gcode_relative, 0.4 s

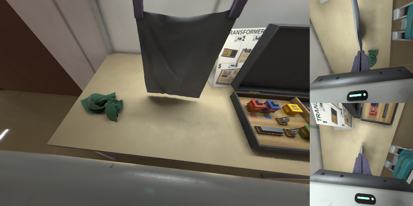R 525 -172 1186, 0 0 -100, -100 0 0, 2. L 524 92 1179, -1 1 -100, -100 0 1, 2. Base. Head 6 54. Camera 142 7 1269, 58 6 -81, 10 -100 0

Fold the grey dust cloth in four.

T1 G91 G1 X-15.3 Y-1.7 Z-19.2 A0.5 B0.1 C0.1 S0.0
T2 G91 G1 X-16.3 Y0.8 Z-17.5 A-0.4 B-0.5 C0.0 S2.2
